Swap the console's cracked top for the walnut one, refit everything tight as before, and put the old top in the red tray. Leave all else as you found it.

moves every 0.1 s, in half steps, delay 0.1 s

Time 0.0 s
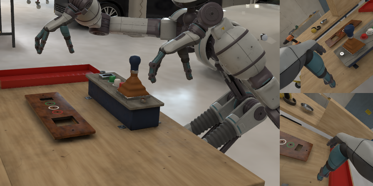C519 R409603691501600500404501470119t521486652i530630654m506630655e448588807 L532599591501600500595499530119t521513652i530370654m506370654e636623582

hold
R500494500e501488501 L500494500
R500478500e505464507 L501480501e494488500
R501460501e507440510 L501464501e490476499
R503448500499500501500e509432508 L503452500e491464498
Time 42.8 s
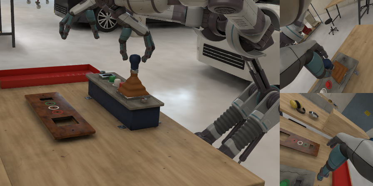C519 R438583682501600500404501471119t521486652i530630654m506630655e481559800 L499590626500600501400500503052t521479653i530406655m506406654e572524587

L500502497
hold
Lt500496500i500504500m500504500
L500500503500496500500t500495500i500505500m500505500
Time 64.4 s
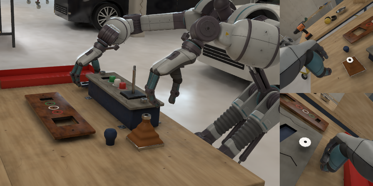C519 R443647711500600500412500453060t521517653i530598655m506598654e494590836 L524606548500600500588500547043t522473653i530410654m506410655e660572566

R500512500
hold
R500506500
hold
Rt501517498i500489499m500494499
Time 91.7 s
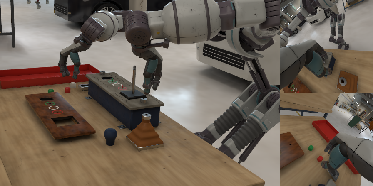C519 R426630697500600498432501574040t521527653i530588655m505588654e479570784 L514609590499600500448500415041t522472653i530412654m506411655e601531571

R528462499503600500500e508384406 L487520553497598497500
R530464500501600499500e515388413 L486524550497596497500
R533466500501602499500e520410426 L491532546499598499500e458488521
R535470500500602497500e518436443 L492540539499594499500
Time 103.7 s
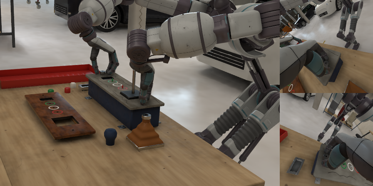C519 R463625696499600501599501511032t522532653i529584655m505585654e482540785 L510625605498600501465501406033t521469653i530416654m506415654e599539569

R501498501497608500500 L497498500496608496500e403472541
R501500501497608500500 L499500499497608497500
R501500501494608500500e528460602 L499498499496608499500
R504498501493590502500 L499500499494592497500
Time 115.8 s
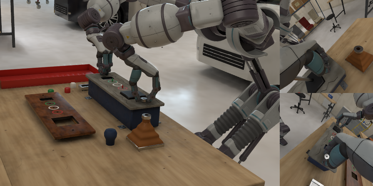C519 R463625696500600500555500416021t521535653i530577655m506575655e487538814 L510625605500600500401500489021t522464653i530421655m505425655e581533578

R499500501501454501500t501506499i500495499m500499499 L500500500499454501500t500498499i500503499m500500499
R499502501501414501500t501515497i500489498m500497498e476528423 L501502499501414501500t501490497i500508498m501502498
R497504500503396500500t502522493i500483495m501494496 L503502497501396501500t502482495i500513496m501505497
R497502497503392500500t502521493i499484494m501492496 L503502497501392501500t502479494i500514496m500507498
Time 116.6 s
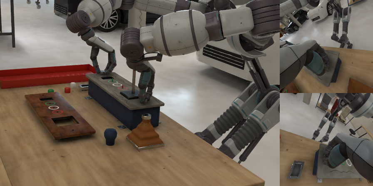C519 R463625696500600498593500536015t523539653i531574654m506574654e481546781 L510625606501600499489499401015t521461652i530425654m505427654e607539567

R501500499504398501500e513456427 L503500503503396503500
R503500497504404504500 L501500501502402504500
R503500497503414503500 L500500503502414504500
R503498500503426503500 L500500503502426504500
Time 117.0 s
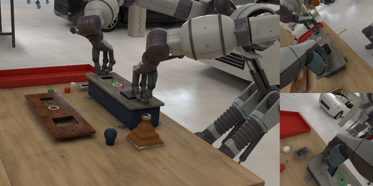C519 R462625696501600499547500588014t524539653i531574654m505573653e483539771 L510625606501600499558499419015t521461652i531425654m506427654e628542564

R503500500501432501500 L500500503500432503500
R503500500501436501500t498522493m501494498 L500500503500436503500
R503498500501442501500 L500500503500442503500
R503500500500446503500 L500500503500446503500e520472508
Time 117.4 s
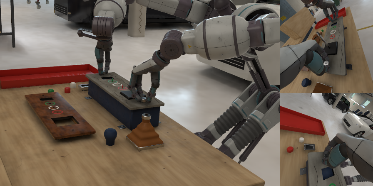C519 R462625696501600500501500600014t524539653i531574654m505573654e484536771 L510625606501600500589499455015t521461652i531425654m506426654e638542565

R503500500500446503500 L500500503499448501500
R504500501500446500500 L500500503500448500500
R504500501500446500500 L500500503500446500500e500504500
R504500501499444501500 L500500503499444501500e498534493
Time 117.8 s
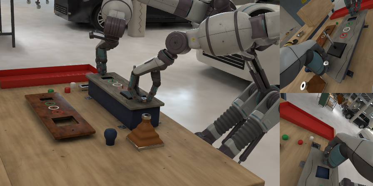C519 R462625695500600500461500592014t524539653i531574654m505573654e485533775 L510625607501600501600499493015t520461652i531425654m506426654e639537566

R504500501499442501500t497522493 L500500503499442501500t505480494i499512496e490522493
R504500501500438500500 L497500503499438501500
R503500503500432500500e508476548 L497500503499432501500
R503500503499428501500 L497500503497428500500
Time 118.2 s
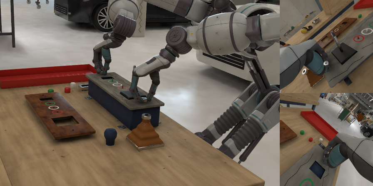C519 R463625695500600501424500565014t523539653i531574654m505574654e486529783 L510625607500600501592500539015t521461652i530425654m506426654e634537566

R503500503499420501500 L497500503499422499500
R503500503499412499500 L496500502499412499500
R503500506499404499500e514498603 L496500502499404499500
R503500506497398500500 L496500502499398499500
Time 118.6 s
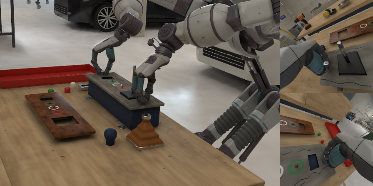C519 R463625695500600501400500505014t522539653i531574654m505574654e488527800 L510625606499600502550499587015t521461652i531425654m506426654e613524571

R503500506497398500500 L497500500499398499500
R502500504497404500500e522514600 L497500500497406497500
R500500506499412499500 L497500500498414496500t505480494i499513496
R500500506497426497500 L497498500498424496500
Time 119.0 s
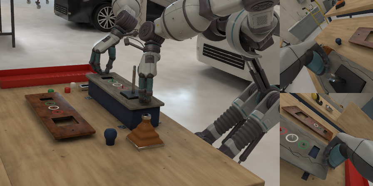C519 R464625695499600502421501438014t522540653i531575654m505574654e491529819 L510625606499600501481499598015t521461652i531424654m506426654e591518580

R499500504497438497500 L497500500500438497500
R499500504497444497500e509500525 L497500500499446499500e462506514
R500500503499448499500 L499500499499448499500
R500500503497462500500 L497500500500460497500
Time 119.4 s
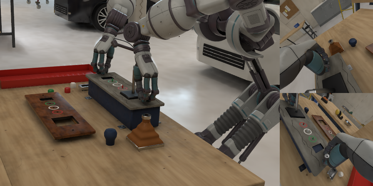C519 R464624696499600501455501411014t522540653i531574654m505575655e493530825 L510625606499600500441500581015t522461652i531425654m506426654e582519583

R497500503
R499500501499496499500
R499500501
L499500501500500500500t504484495i499512496m500505498
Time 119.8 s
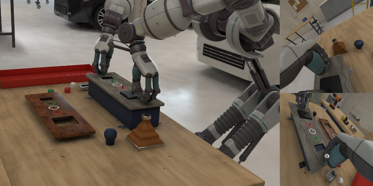C519 R464624696499600500462500407014t522540653i531574654m505575654e493531826 L510625606500600500435500576015t522461652i531424654m506426654e581519584

Lt504487496i499510496m500504498
Rt498519493 Lt504489497i499509497
R499500501499502499500t499509497i499492498m501496499 L499500499500502500500t501494499i499505499m500502500
R499500501499506499500t501500500i500501500m500499500 L499500499500504500500t499500500i500501500m501500500
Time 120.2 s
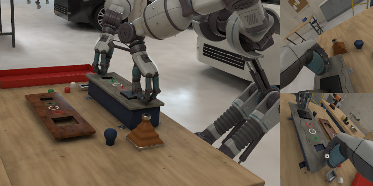C519 R464624696500600500462500408015t522539653i531575655m505575655e493532826 L510625606500600500435500576016t523461653i530424654m505426654e581519584

R499500501500506500500t500499500m500501500 L499500501500504500500i501500500m500499500
L499500501500504500500t500500499i500499500
Rt499500500i500500499m500501500 Lt500501500m500499500
R499500501499502499500t499499500i500501500m500502500 Li500499500m500498500
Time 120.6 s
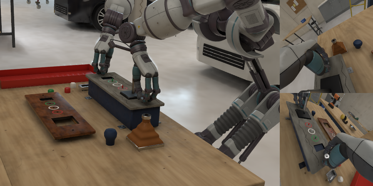C519 R464624696499600500460500408018t522537653i531577655m505576655e493531826 L510625606500600500437500578019t522463653i531422655m505425654e581518584

R500502500499518499500t499495500i500505500m500506500e499504501 L500500500500516500500t500505500i500495499m501494499
R500502500500540500500t500493500i499508500m500508499e493524505 L499500501500540500500t500506500i500493499m501490499
R501500499500552500500t500495500i499508500e487546505 L500500500500552500500t500504500i499495500m501490500
R501498499499558501500t500499500i499503500m501503500e484548491 L501502501500556500500m500496501
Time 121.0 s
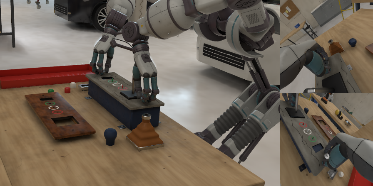C519 R463625696500600500443500418031t521532653i530584655m505583654e493533826 L509624606500600500453500588031t522468653i531416654m506416654e583518583

R500498497499568501500 L501500501500566500500i500500501m500501501
R500498497500578500500i500498500 L500500500500578500500i500501500
R501500496501588501500e477488422 L503500500501588501500e589522460
R500498494501598501500m500499500 L503502500501598501500
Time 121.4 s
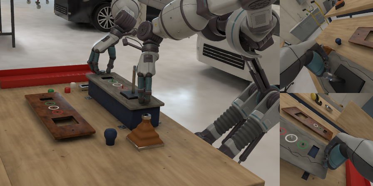C519 R463625696501600499405501468032t521532653i530584655m506585654e488539817 L509624607501600500514500599032t522468653i530416654m506415655e598519577

R500500494501604501500e476486388 L503502500501602501500
R500502497503600500500 L503500500501600501500
R501500499503594500500 L503500500501596501500
R500500500503588500500e492494403 L503500500503588503500
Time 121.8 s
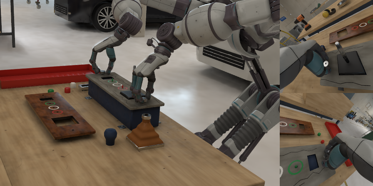C519 R463624695500600498409501541032t521532653i530584655m506584654e483539796 L510625607502600499578499563032t522468653i530416654m506416655e623530568

R500500500503582500500e505462404 L503500500503580503500
R500500500503576500500e512446410 L503500500503574503500e569544490
R500498500503566500500e510468427 L501500499501566501500
R499498499503560500500e508482442 L501500499501558501500
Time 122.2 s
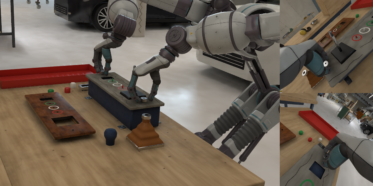C519 R463624695499600499445501583031t521532653i530584655m506584654e485531779 L510625607501600499599500511032t522468653i530416654m506416655e637538565

R499502501503558497500e511478447 L500502500503556500500
R499500501501556499500e512474454 L500500497503556500500
R500498500500554500500 L500500497503554500500
R500498500500554500500 L501500499503554500500e493530493
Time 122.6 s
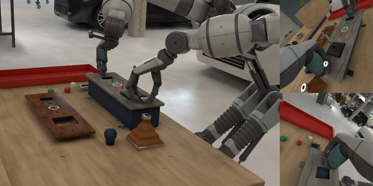C519 R463625696499600500480500598031t521532653i530584655m506584654e486528772 L510625607500600499597500474032t522468653i530416654m506416655e640540565

R499502501501554499500 L500500500501554499500e490540491
R497502500500558497500 L500502497503558497500
R500502500499562499500 L500500497503562497500
R499500501500566500500e496516499 L497498500503566500500
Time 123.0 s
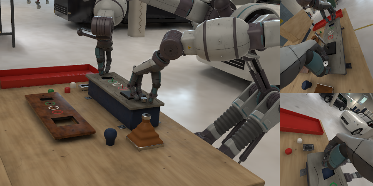C519 R463625696499600500529500596031t521532653i530584655m506584654e485533768 L511625606500600499573499431032t522468653i530416654m506416655e634545564

R500500503500570500500 L499500501501572499500
R499500501499580499500 L501500499500582497500
R499502501499590499500e493516531 L499500499500590497500
R497502503499598499500 L497500500501598496500
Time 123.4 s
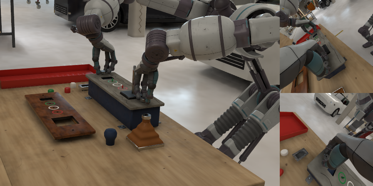C519 R463625696499600501578500562031t521532653i530584655m506584654e484537772 L511625606499600499520500402032t522468653i530416654m506416655e619542565

R500500503497604500500e492518574 L497500500500606497500
R502500504496608499500 L497500500498608496500
R502500504496608499500 L497498500498608496500
R500498503496608499500 L497498500497608497500e402474538
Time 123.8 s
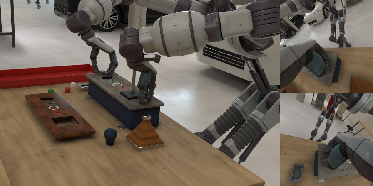C519 R463625696499600501600501497031t521532653i530584655m506584654e483539784 L510625606498600501452500412032t522468653i530416654m506416655e601539569

R503498500494608500500 L499498499496608496500
R503498500496608502500e527462604 L497498500496608496500
R503500503496600502500 L499498501497600497500
R503498500494562500500 L500498500497562497500
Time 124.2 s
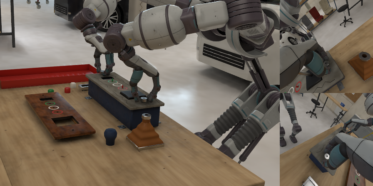C519 R463625696500600502559502420031t521532653i530584655m506584654e488531809 L510625606499600502401499483032t522468653i530416654m506416655e582534577

R503498500 L500500500497522497500
hold
hold
hold
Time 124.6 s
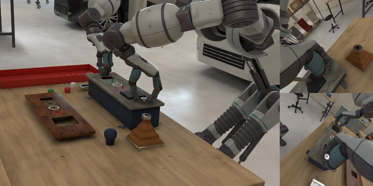C519 R463625696500600500552500414031t521532653i530584655m506584654e489530812 L510625605500600501400500493032t522468653i530416654m506416655e581533578

hold
R501500501500498500500t500503500i500496500m500497500 L501498499499498501500t500498500i500503500m500504499
R500500500500496500500t500504500i500495500m500495500 L501500499499494501500t500497500i500504500m500506499
R499500499500496500500t500504500i500495500m500495500 Li500504500m500505500
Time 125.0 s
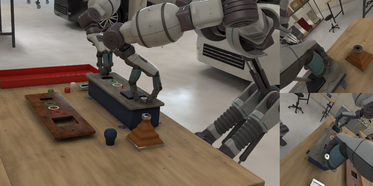C519 R463624696500600500553500415028t521534653i530582655m506582654e489530812 L510624605500600500400500491029t522467653i530418654m506418654e581533578

Rt500504500i500495500m500495500 Lt499497500i500504500m500504500
R500502500500498500500t500503500i500495500m500495500 L500500500500498500500i500504500m500504500
Rt500504500i500494500m500495500 Lt500497500i500504500m500505500
R500500500501498501500t500503499i500497499m500499499 Lt500497500i500499500
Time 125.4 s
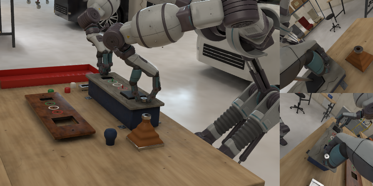C519 R463624696500600500555500416019t522537653i530576655m506576655e488531811 L510625605500600500401500489020t521464653i530423655m506424654e581533578

R500500500501490501500t501512497i499492497m500497498 L497500500500492500500t500501500i500501500m499500500
R499502501500454500500t502520493i499487495m500494497 L500500500500454500500t501492498i500506498m500502498
R499500501500414500500t502522493i499486495m500493497e475538433 L501500501500414500500t501485496i500511497m500505498
R499500499503396500500t502522493i500484495m501491497 L501500499503394500500t501487497i499509497m500503499
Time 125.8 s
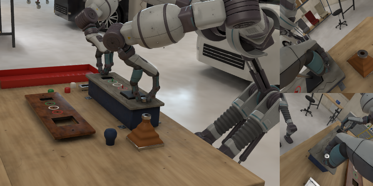C519 R463624696499600499580500439016t522540652i530576655m505576654e485536804 L510625606500600499410499457018t521462653i530423654m506426654e585535576

R500500497503392500500 L503500500504392501500t502486496i499510497m500503499
R500500497503392500500t502521493e487516393 L503500500503392503500t502484495i499512496m500504498
R499500499504392501500i499486495 L501500501501392501500t503482495i499513496
R500500497504392501500 L503500503501390501500t503480494i499515495m501505498
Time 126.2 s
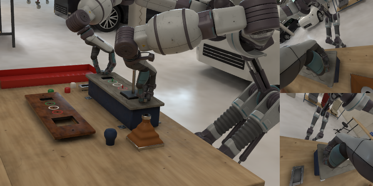C519 R463624696500600498599500516015t522539653i531574655m506575654e482540783 L510625606501600499469499405016t521461652i530423654m505426653e602538569

R500500497504392501500e505490418 L503500503503392503500
R501500499503398503500 L503500503502398504500
R501500499504404504500 L503500503502404504500e604516487
R501498499503412503500e515456463 L500500503502414504500
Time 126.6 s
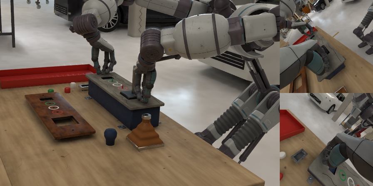C519 R462625696501600499560500580015t522539653i531574655m506575654e484538771 L511625606501600499545499411016t521461652i530423654m506426654e624541565

R501498499503424503500e519446471 L500500503502426504500
R503500500503432503500 L501500501500432503500
R503498500501438501500e510470498 L500500503500438503500
R503498500500442500500 L500500503499442501500
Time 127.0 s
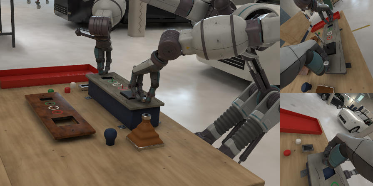C519 R462624696501600500511500599015t523539653i531574655m506575654e486530768 L510625606501600500584499445016t521461652i530423654m506426654e636541565

R503498500500444503500 L500500503500446503500
R503498500500446503500 L500500503499448501500
R503498500499448501500 L500500503499448501500
R503498500500446500500e507476522 L499500504499446501500e501500501
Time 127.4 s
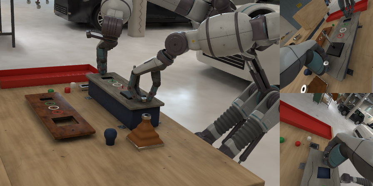C519 R462624696500600500471500596015t523539653i531574655m506575654e487526771 L510625607501600501599499483016t521461652i530423654m506426654e639536566

R503498500500444500500 L500500503499444501500e498534493
R503500500499442501500e499494540 L499500501499444501500e488520495
R503498500499438501500 L499500501499440501500
R503498503499432501500 L497500503497432500500
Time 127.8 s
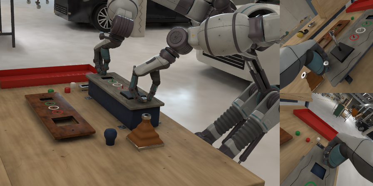C519 R463624695500600501433500574015t523539653i531575655m506575654e488524778 L510625607500600501596500526016t521461652i530424654m506426654e637538565

R503498503499426501500 L497500503499428499500
R503498503500420500500 L497500503499420499500
R503498503499412499500e509494587 L497500503497412500500
R503500503499404499500 L496500502497406500500
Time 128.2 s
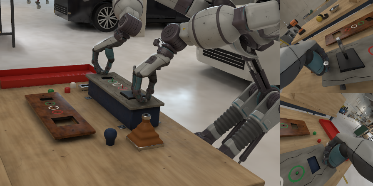C519 R463624695500600501403500524015t523539653i531574655m506575654e489522793 L510625606499600502564499576016t521461652i530424654m506426654e619526570

R503500503497398500500e514508614 L497500500499398499500
R503498503497398500500 L497500500497398497500
R503500503499404499500 L497500500497406497500
R503500506497412497500t500522493m500493497e519512580 L497498500498414496500e412490536
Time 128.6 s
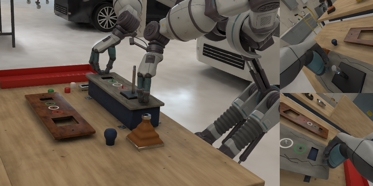C519 R463624695499600502412500452015t523539653i531575655m506575654e492524814 L510625606498600501496499600016t521461652i530423654m506426654e595517578

R503500503497426497500 L499500501498426496500
R503500503497440497500 L499500501500442497500
R502500504499448499500 L499498501500450497500
R500500503499450499500 L500498500499450499500
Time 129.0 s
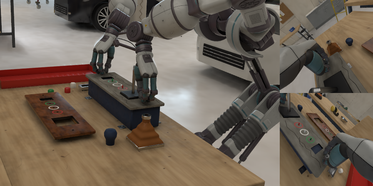C519 R464624696499600501445501416015t522540653i531575655m506575655e494525822 L510624606499600501450499587016t521461652i530423654m506426654e584517583

R500500503499460499500e499520518 L499500501499458499500
R500500503497478497500
L499498501501494499500
hold
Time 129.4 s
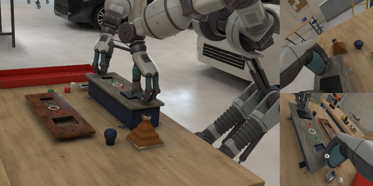C519 R464624696500600500462500407015t522540653i531575655m506575655e494528825 L510624606500600500434500575016t521461652i530423654m506426654e581518584

hold
R500500500500504500500t500513496i499491497m501495498e500502503 L499500501500504500500t502488497i500509498m500503499
R500500500500506500500t500502500i500498500m500499500e497514506 L499500501500506500500t500498500i500502500m500501500
Rt500499500i500501500m500501500e496520507 L499500501500506500500t500501500i500500499m500499500
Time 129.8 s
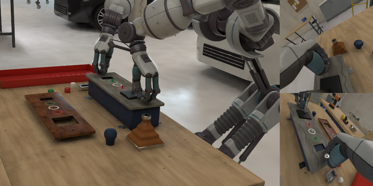C519 R464624696500600500461500408016t521539653i531575655m506576655e494528825 L510624606500600500436500576017t521461653i530423655m506426654e581518584

R499500501500502500500 L499500501i500500499
R499500501500502500500i500501500m500501500e499510504 Lt500501500i500500499m500499500
R500500500500506500500t500499500i500501500e499508504 L500500500500506500500t500501500i499500500m500499500
R501502501500526500500t500496500i500504500m500504500e496520507 L500500500500526500500t500504500i499497500m500496500
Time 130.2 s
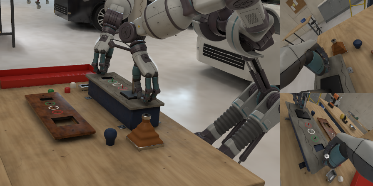C519 R463624696500600500458500409019t521538653i531577655m506578655e493531826 L509624606500600500437500578020t521463653i530421654m506424654e581518584

R500500500500546500500t500492500i499508499m500508499e490540507 L499500501500546500500t500506500i500495500m500491500
R501500499500556500500t500494500i499508499m500506499e485556502 L501500501500556500500t500504500i500495500m500491500
R500498497499562501500t500498500i499505499m500503500 L501500501500562500500i500498500m500496500
R497498497499574501500i499500500 L500500500499574501500
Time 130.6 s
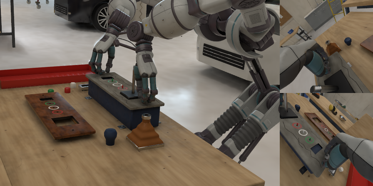C519 R463625696501600500426500433034t521531653i530586654m505584654e490541826 L509624607501600500474500597033t521468653i529415655m506415654e588517581

R498498496501584501500 L500500500499584501500m500501500e575514466
R501500496501594501500 L503500500500592500500
R501500496501602501500 L503500500501600501500
R500500497501602501500e478486385 L503500500501602501500
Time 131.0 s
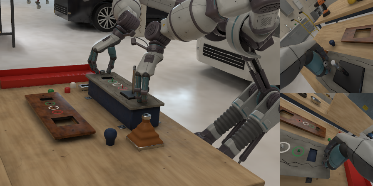C519 R463624696501600498400501497033t521532653i529585654m505585655e486540810 L509624607501600500542500591032t521468653i529416655m506415654e608522573

R500500497503596500500 L504500501501598501500
R501500499504590501500 L503500500501592501500
R500502500504584498500e495486408 L501500501503584503500
R499502499504578498500e509448405 L501500501503578503500
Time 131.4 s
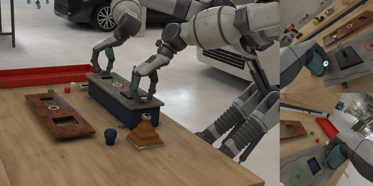C519 R463624696500600498421501561032t521532653i529585654m505585655e483539790 L510624607502600499590499543032t521468653i529416655m506415654e631534566

R500498497504570498500e519432411 L501500499503570503500e560536491
R501498499503562500500e517450429 L503500497501562501500
R499498501501558499500 L501500499503558500500
R497500503501558499500e495524470 L500500500503556500500
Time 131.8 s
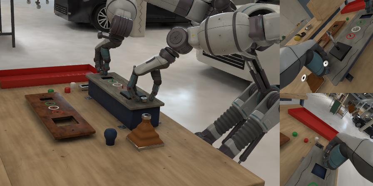C519 R463624695499600499459500591032t521532653i529585654m505585655e485530775 L511625607501600499600499495032t521468653i529416655m506415654e639539566

R499502501501556499500 L497500497503554500500
R500502500501554499500 L498500496503554500500e494526495
R499498499500554500500 L500500497503556500500e493540490
R500500500500556500500 L503500497501556499500
